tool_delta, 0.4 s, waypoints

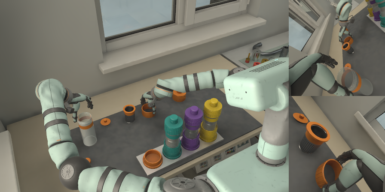R -3 842 901, 0 100 0, -61 0 79, 65, tips 12 0 104, 18 78 105, 3 79 105. L -259 704 731, 0 100 0, -54 0 -84, 75, tips 13 4 105, 18 -83 105, 3 -83 105. Base. Camera 886, -2 65 76, 100 3 0

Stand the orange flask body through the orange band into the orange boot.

R500499504500500500481t501512500i500493500m500495500 L500500500500500500499t500500499i500500500m500500500 B500500500
